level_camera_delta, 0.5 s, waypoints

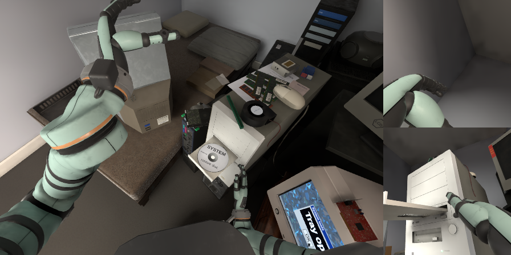R 162 680 229, -49 22 85, 59 -63 50, 14, tips 50 83 67, 23 114 88, 7 105 103. L -56 132 301, 74 -12 66, 67 27 -70, 81, tips 13 10 103, 18 -89 104, 3 -89 105. Camera 1339, 2 83 56, 100 -3 0

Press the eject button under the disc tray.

R502500501500500500486t477485512i502479514m497429452 L501500501
